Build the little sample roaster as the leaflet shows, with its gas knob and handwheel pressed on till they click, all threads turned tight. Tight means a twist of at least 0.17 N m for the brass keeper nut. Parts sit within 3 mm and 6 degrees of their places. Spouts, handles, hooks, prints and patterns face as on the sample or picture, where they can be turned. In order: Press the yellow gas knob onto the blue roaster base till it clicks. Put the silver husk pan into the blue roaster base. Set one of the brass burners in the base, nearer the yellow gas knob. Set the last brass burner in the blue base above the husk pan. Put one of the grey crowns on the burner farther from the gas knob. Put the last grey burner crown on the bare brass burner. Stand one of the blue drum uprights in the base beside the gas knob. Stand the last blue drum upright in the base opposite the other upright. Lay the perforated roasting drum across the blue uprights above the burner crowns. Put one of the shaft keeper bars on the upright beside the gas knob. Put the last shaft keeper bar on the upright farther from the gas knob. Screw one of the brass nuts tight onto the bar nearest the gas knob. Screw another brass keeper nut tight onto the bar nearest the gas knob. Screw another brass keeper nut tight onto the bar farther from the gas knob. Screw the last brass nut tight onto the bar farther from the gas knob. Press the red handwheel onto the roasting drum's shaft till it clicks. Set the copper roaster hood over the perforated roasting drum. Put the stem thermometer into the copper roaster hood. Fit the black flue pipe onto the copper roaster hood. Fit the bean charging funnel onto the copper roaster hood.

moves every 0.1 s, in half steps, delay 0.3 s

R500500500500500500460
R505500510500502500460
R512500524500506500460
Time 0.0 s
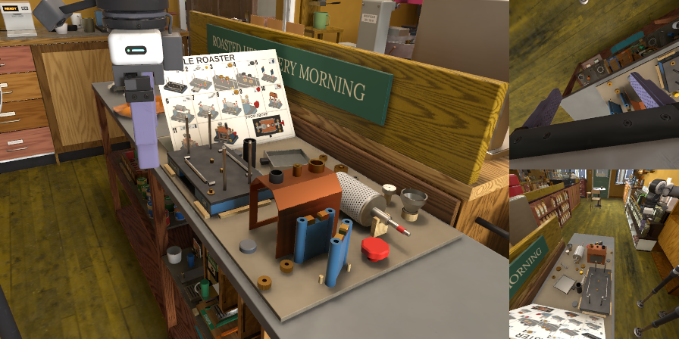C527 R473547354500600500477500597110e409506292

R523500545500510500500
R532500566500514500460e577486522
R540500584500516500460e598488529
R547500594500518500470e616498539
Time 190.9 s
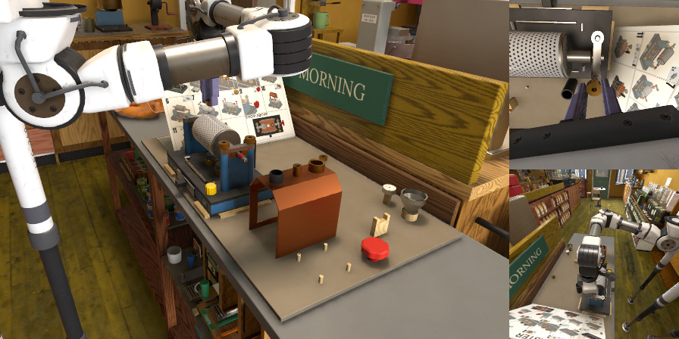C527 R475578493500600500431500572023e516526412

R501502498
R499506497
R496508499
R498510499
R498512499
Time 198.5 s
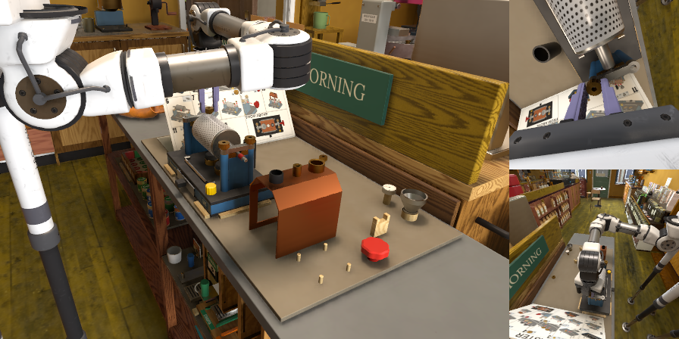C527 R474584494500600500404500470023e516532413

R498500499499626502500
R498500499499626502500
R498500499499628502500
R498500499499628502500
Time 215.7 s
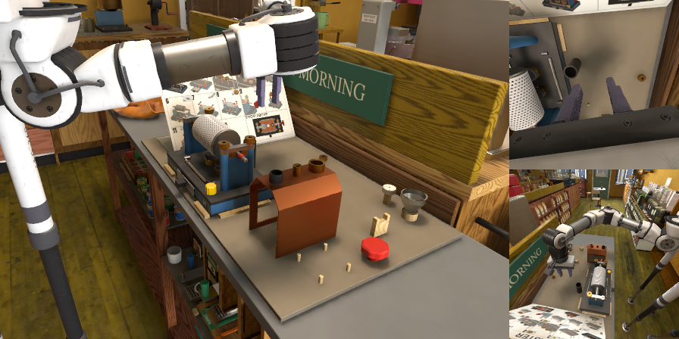C527 R516579496500600500575500566039e517524405

R592548506501434498500
R569576505501438498500
R545598505501450498500
R529608507501464498500
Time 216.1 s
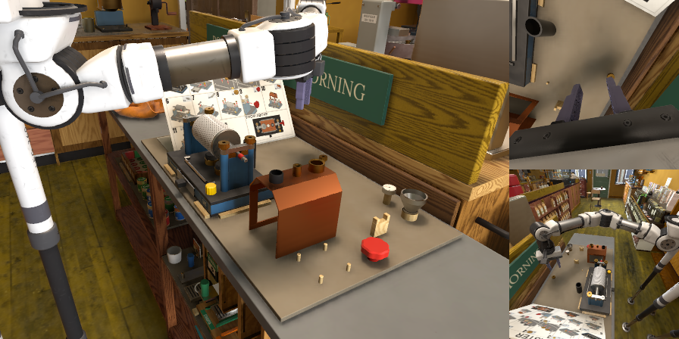C527 R537580498499600500544500590039e517528410

R529604507501482498500
R533590509
R527568508500498500500
R513546505
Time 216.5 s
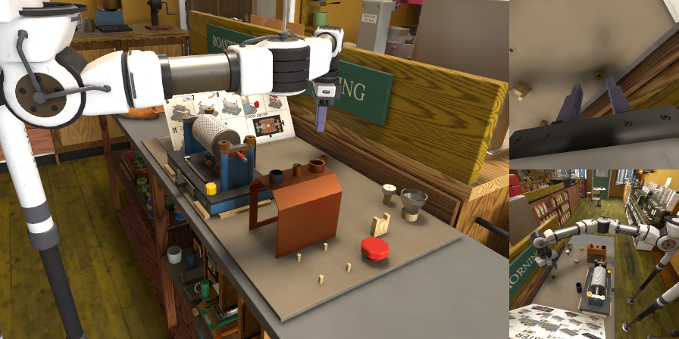C527 R550596498499600500506500600039e516537415

R506524502
hold
R500500500
hold
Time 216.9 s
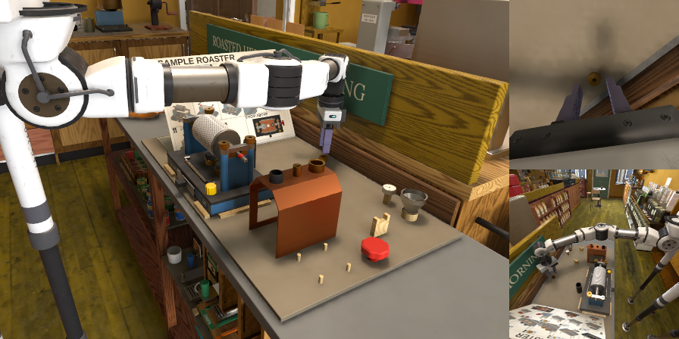C527 R555613500499600500501500600039e513545420

hold
hold
R500508500
R500516500
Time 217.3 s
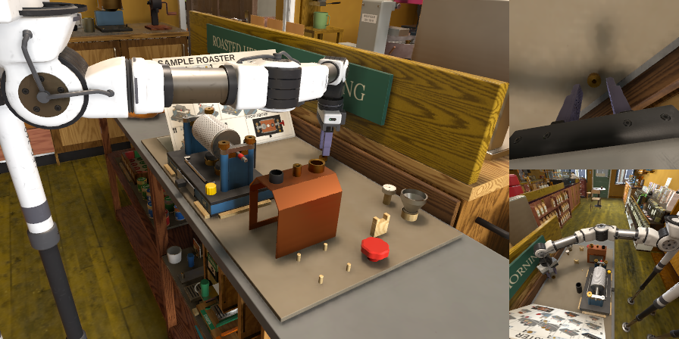C527 R555614500499600500501500600039e513545420

R500524500501500498500
R499526502
R500524500
R500520500
hold
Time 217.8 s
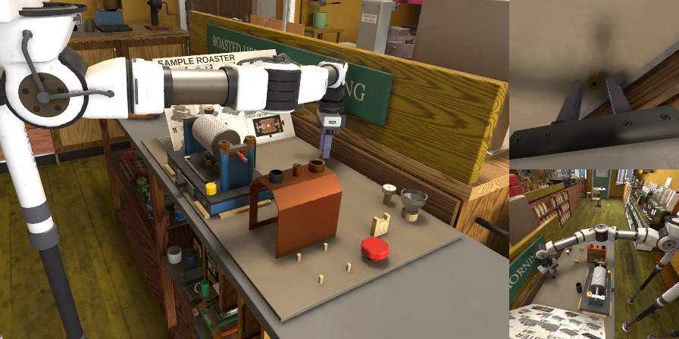C527 R555616500499600500501500600039e513547420

R500504500
hold
R500500500500500500461
hold
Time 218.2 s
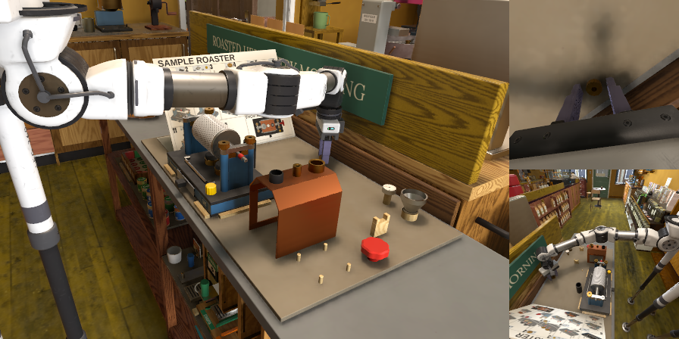C527 R555621500500600500501500600039e513549421

hold
hold
hold
hold
hold
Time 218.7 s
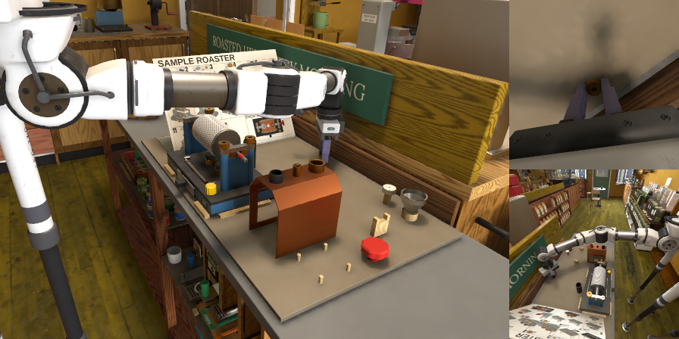C527 R555621500500600500501500600022e513549421

hold
R500484500
R498466499
R486440497
R469424492
R455410489
R449404489
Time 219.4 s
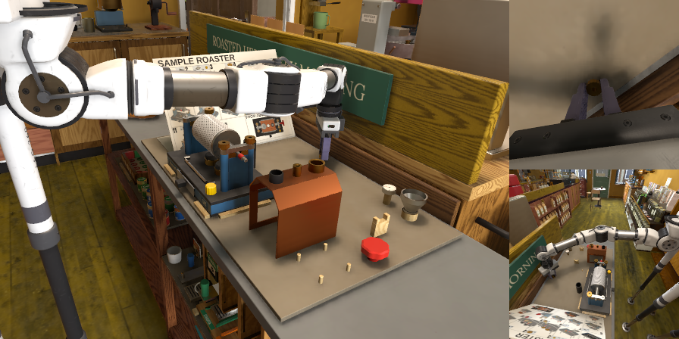C527 R555619500500600500501500600022e513547420

R450400489499496502500
R455398489499490502500
R457400490499476502500
R452408492500460500500
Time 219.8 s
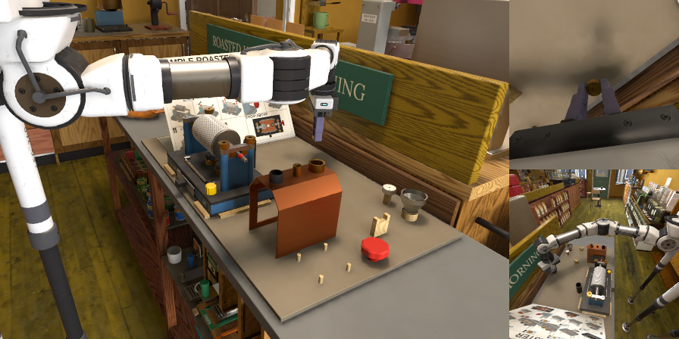C527 R548601498501600501501499600022e517538412

R428434492498448499500e502474479
R406462489498442499500
R392486486497442501500
R390496485499444502500
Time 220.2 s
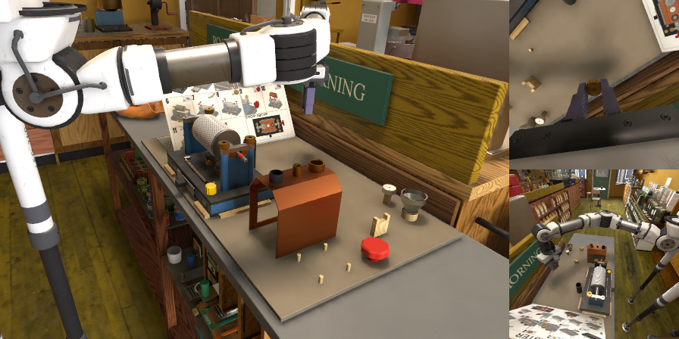C527 R538582496500600501485499599022e517528408

R388500485499444502500
R387502486499444502500
R387502486499444502500
R387502486499444502500
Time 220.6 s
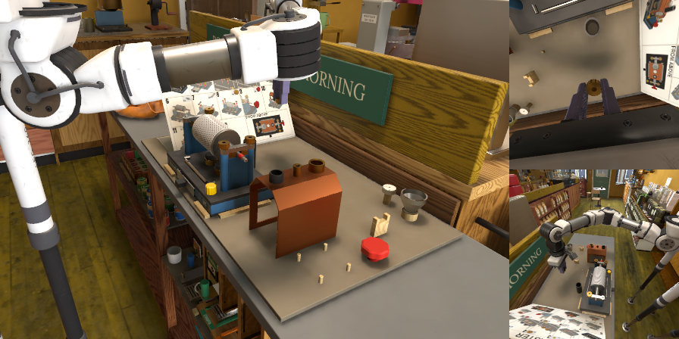C527 R521576494501600500453501588022e518526403

R387500486500444500500
R387500486500444500500
R387502486500444500500
R389502487499444502500
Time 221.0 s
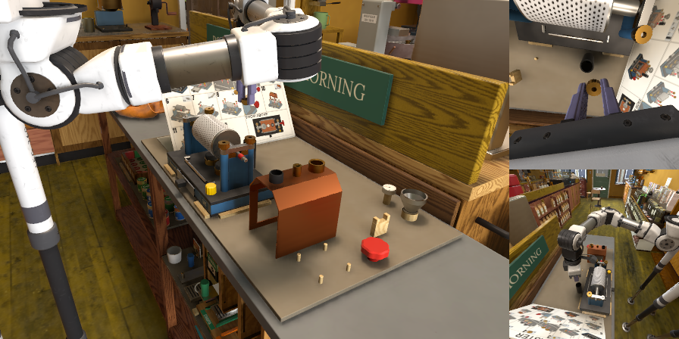C527 R496576490500600500420500559022e518526403

R398506486499448502500
R410510489499456502500
R438516493500470500500
R467520496500484500500
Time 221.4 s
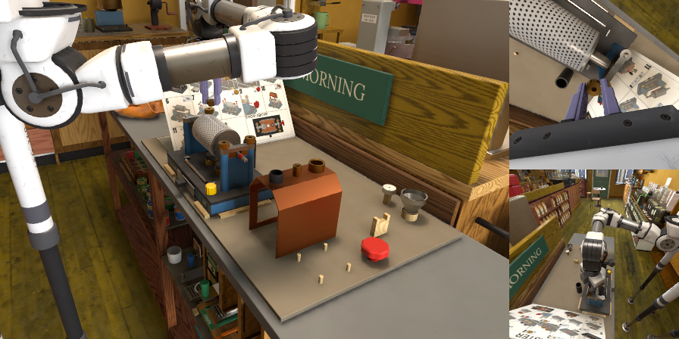C527 R477577488501600501404501529022e517526408

R488516498
hold
hold
hold
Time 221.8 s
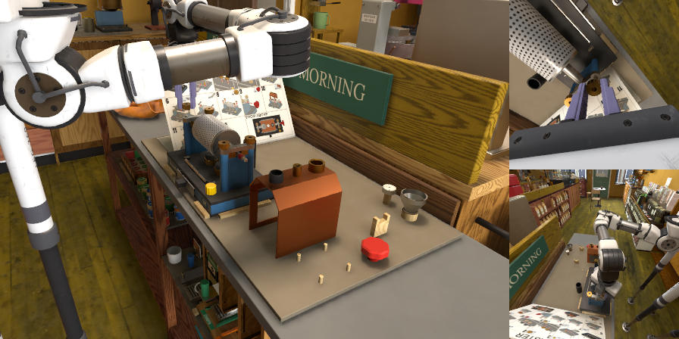C527 R460579486501600500400501501022e515527414

hold
R503502499
R503506499499500502500
R502510501
R500512500
R500512500
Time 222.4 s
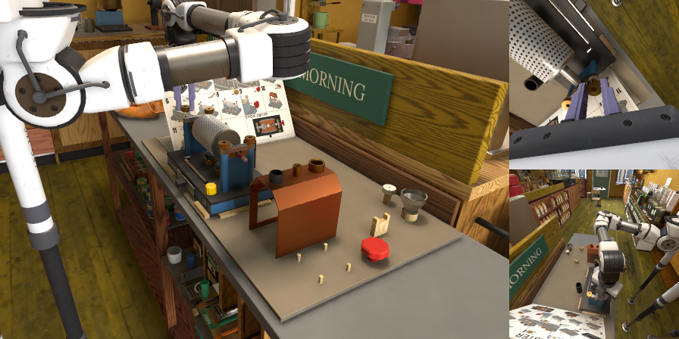C527 R460580486500600500400500501022e516528414

R500512500
R500510500
R501508498
hold
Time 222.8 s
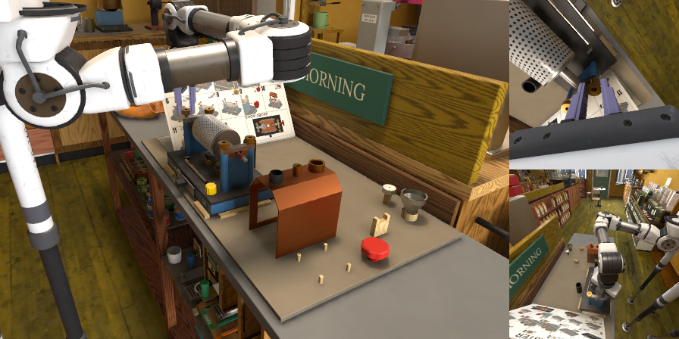C527 R460583485499600500400499501022e516529413

hold
R501504498498548499500
R501504498498596499500e500494500
R501504498498624499500
R501504498498626499500
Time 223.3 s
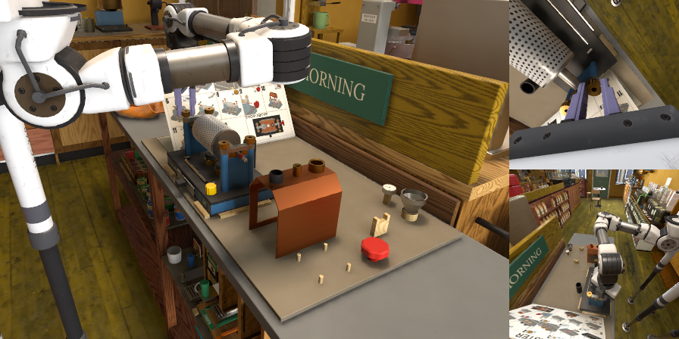C527 R460584486499600500400499501022e516530413

R501504498498628499500
R501504498497628501500
R501504498497628501500
R501504496497628501500
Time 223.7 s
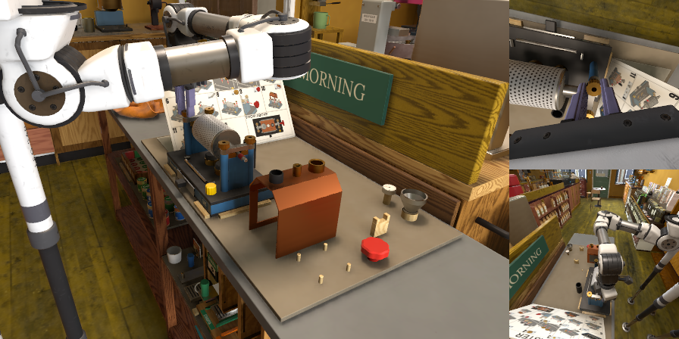C527 R460584486500600501426499567022e516528413

R501504496498628499500
R501504496497628501500
R501504498499628502500
R499504497499628502500e497484497
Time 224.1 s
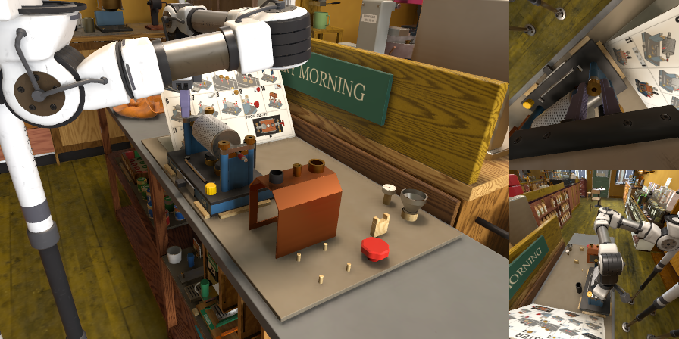C527 R460584486500600500493500600022e515523413

R499504497498628499500
R499504497497628501500
R499504497499628502500
R499504497499628502500
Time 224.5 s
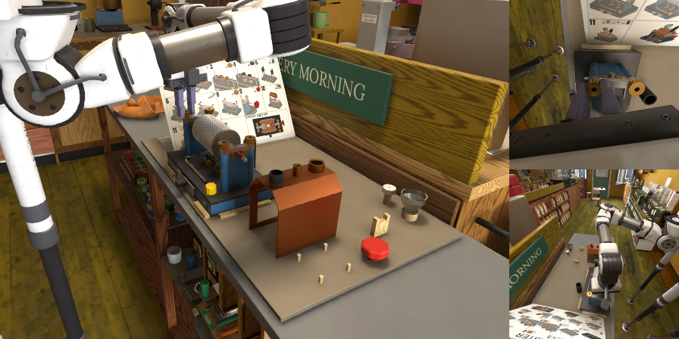C527 R460584486500600501579500561022e514518412

R499504497499628502500
R499504497499628502500
R499504497499628502500e497498503
R498504499499628502500e504512500
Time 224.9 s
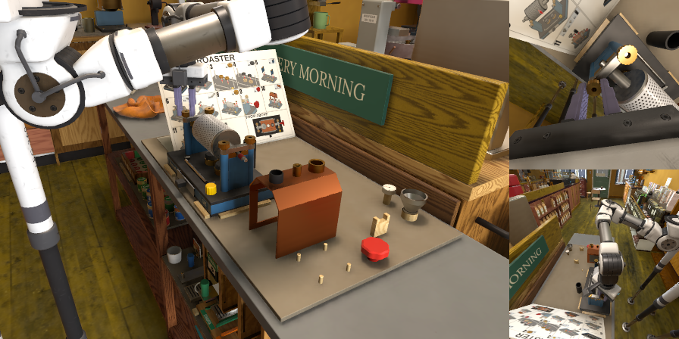C527 R460584486500600500598500479022e513513412

R498504499499628502500
R498504499499628502500e500500500
R498504499499628502500e502506501
R498504499499620502512
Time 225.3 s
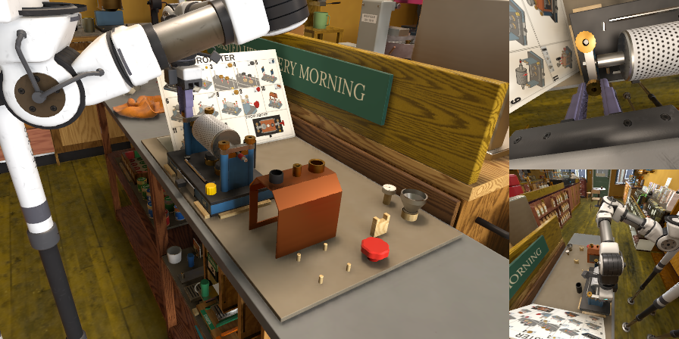C527 R460584486501600500556500417022e512510412

R498504499501578503500
R498504499501534503500
hold
R500500500500494500500
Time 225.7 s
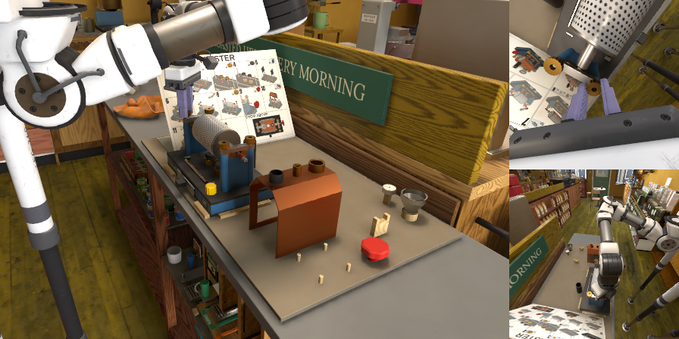C527 R460584486501600500463500407022e512509413

R500496500500452500500
R500494500500406500500e508526501
R503494499500378500500
R503498499500372500500
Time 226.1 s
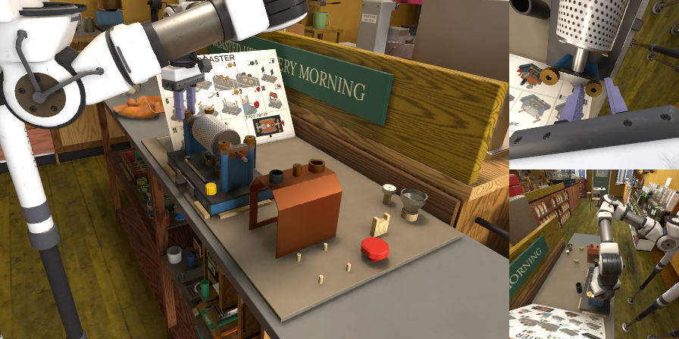C527 R460584485500600500451500413034e511508412

R500500500500372500500
R498500499501374498500
R500500500501374498500e507532503
R500500500500372500500
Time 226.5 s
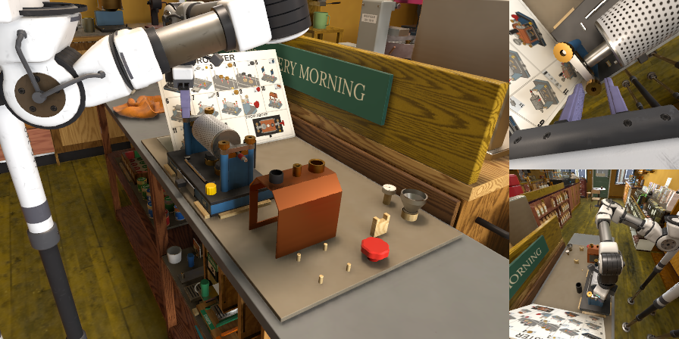C527 R460583485500600500522500402034e513514412

R500502500500372500500
R500500500500372500500
R500500500500374500500
R500500500500374500500
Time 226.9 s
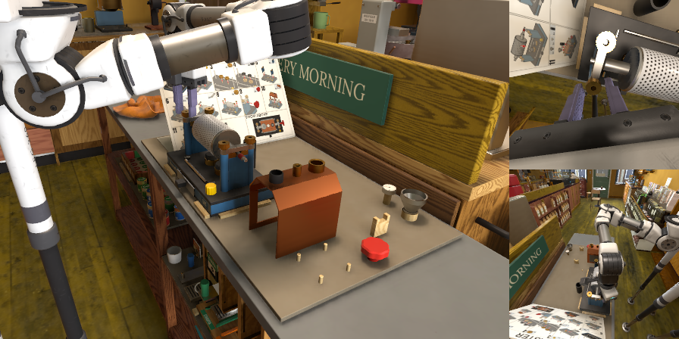C527 R460583485500600500583500445034e515520413

R500500500500372500500
R500500500500372500500
R500500500500372500500
R500500500500374500500e504526500
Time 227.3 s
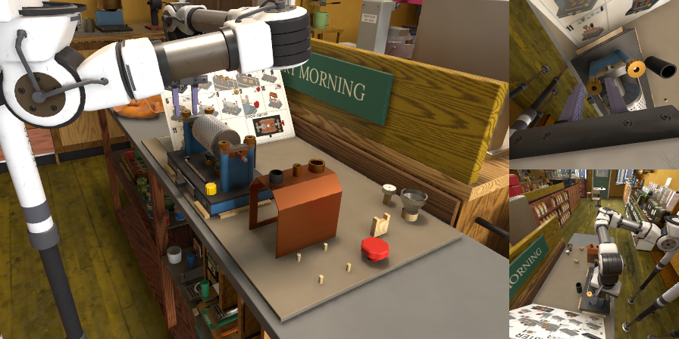C527 R460583485500600500596500529034e515524413

R500500500500372500500
R500502500500372500500
R500500500500372500500
R500500500500374500500
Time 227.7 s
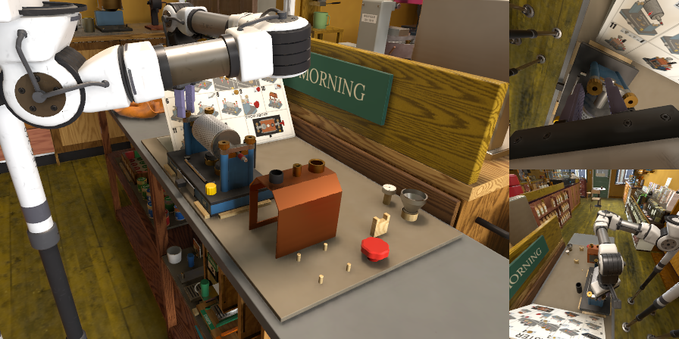C527 R460583485500600500528500596034e516528413

R500500500500374500500
R500502500500374500500
R500500500500372500500
R500500500500372500500e499516504
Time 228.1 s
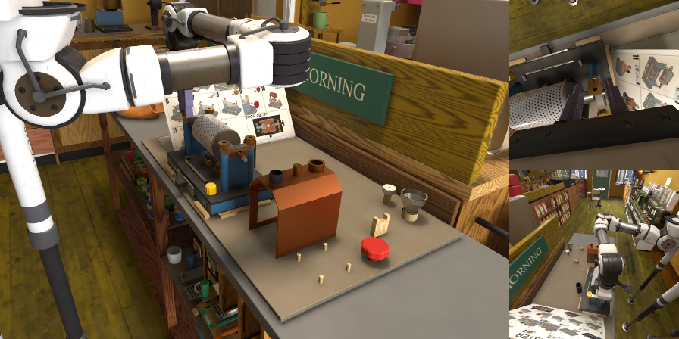C527 R460583485500600500444500583034e516531414

R500500500500372500500
R500500500500380500486
R500498500500422500500
R500500500500468500500
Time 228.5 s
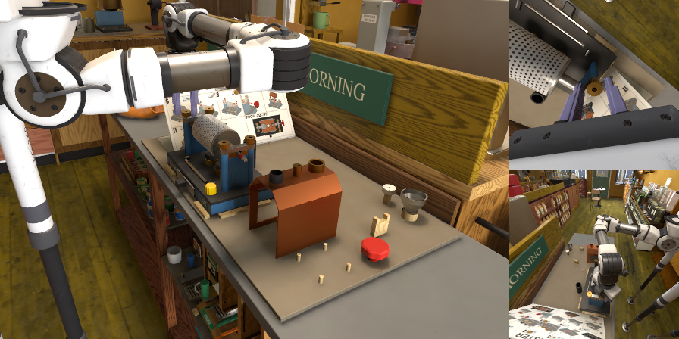C527 R460583485500600500402500521034e516534414

R500500500500494500500
hold
hold
hold
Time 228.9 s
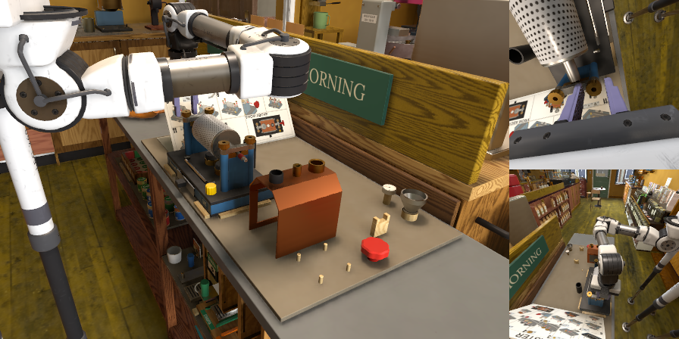C527 R460583485500600500410500455034e516536414

R500500500500500500495
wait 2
R500500500500550500500
R500502500500598500500
R500502500500626500500
R500502500500626500500
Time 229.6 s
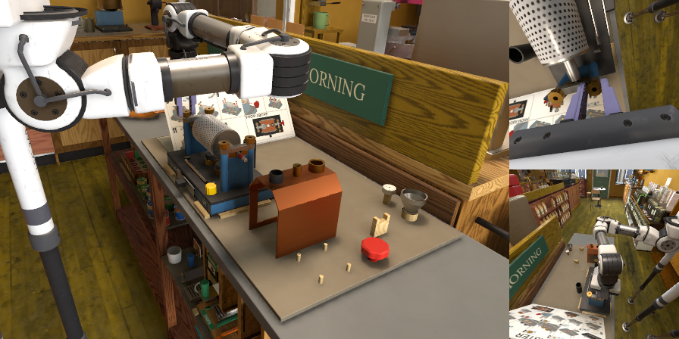C527 R460583485500600500411500455023e516536414

R500500500500626500500
R500500500500626500500e501492496
R500500500500628500500
R501500498500628500500
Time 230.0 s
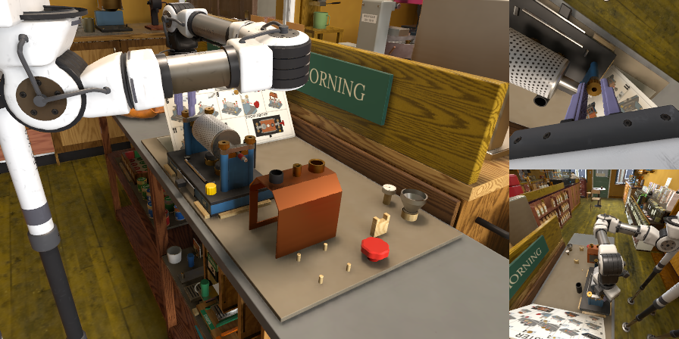C527 R460583485500600500404500528022e516533414

R501500498499628502500
R501500498499626502500
R501500498500626500500
R501500498498628499500
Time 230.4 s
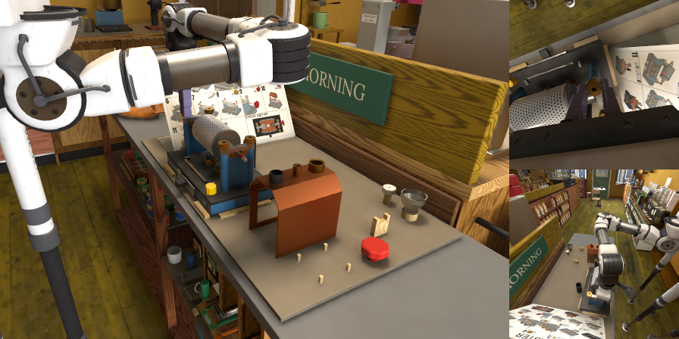C527 R460584486500600500470500595022e516530414

R501500498498628499500
R501500496500628500500e497482497
R501500496500628500500
R501500496497626501500
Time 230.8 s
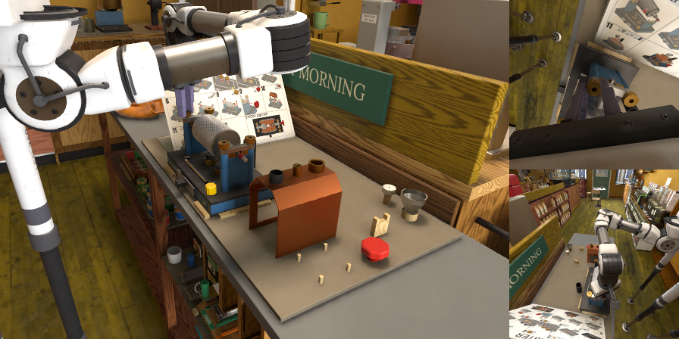C527 R460584486500600500554500584022e515526413

R501500496497626501500
R500500496497628501500
R500500496500628500500
R500500496500626500500
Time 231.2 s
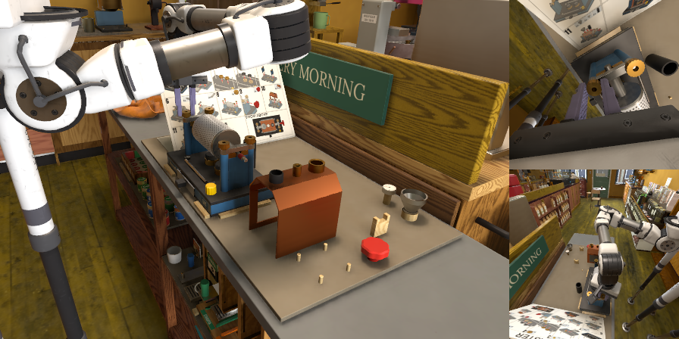C527 R460584486500600500597500523022e515521413

R499500497499626502500e492472499
R499500497497628501500
R499500497499628502500e494480500
R499500497499626502500e500502500
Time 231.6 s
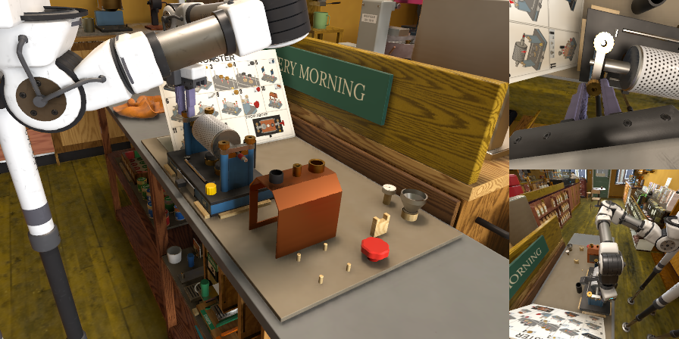C527 R460584486500600501573500432022e513515412

R499500497499626502500e500504500
R499500497499618502512
R498500499499578502500
R498500499500534500500
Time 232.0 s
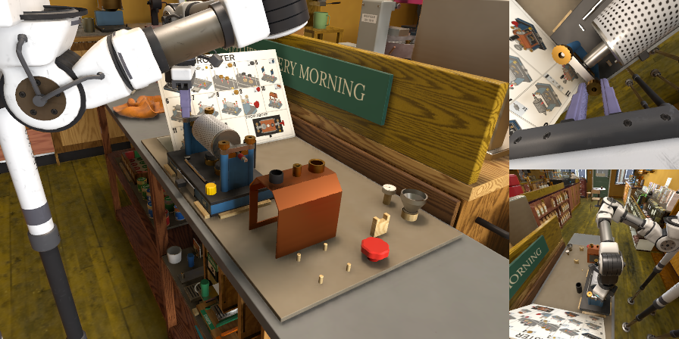C527 R460584486500600500494500400022e512511412

hold
R500500500500492500500
R500500500499450502500
R500500500500406500500
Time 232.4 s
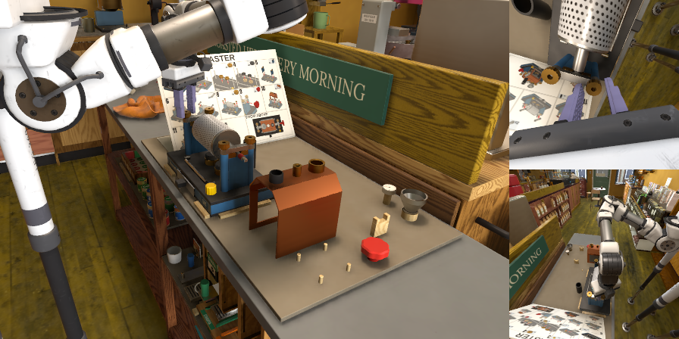C527 R460584485500600500450500413034e511509412

R500500500500380500500
R500500500500374500500
R500500500500372500500e509536505
R500500500500372500500
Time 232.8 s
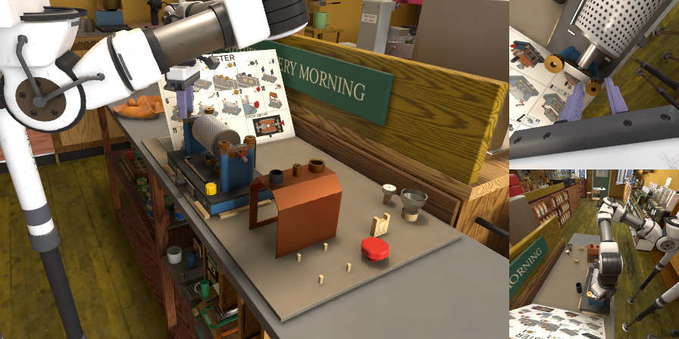C527 R460584485500600500490500401034e512511412

R500500500501372498500
R500502500501372498500
R500500500500372500500
R500500500500374500500
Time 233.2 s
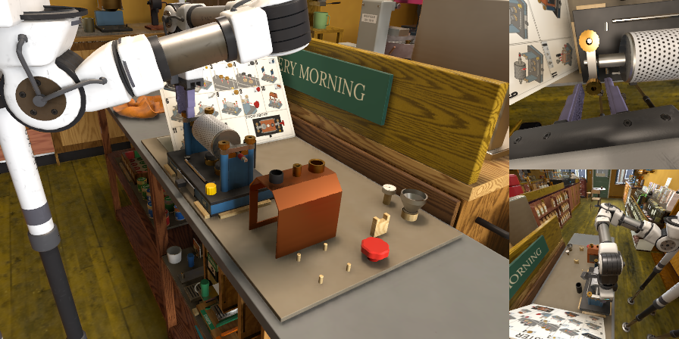C527 R460584485499600500562500421034e514518412

R500500500500374500500e506530500
R500500500500374500500
R500500500500372500500
R500500500500372500500
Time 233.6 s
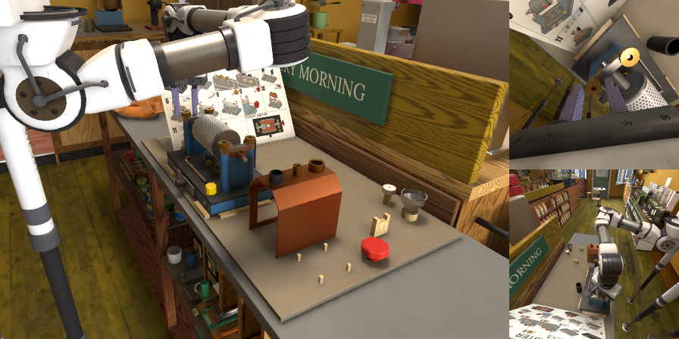C527 R460584485500600500600500508034e515523413

R500502500500372500500
R500500500500374500500
R500500500500374500500
R500500500500372500500
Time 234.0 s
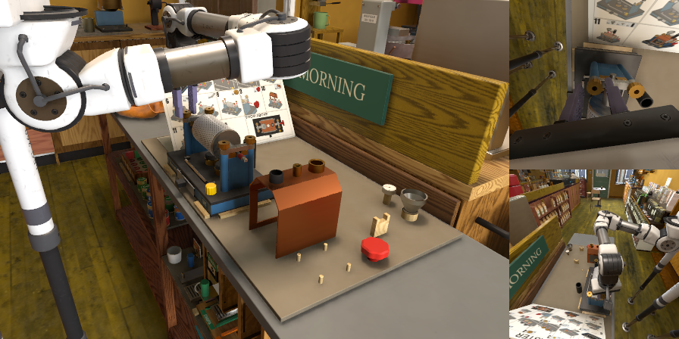C527 R460584485500600500557500582034e515528413

R500500500500372500500
R500500500500372500500e501522503
R500500500500374500500
R500500500500374500500
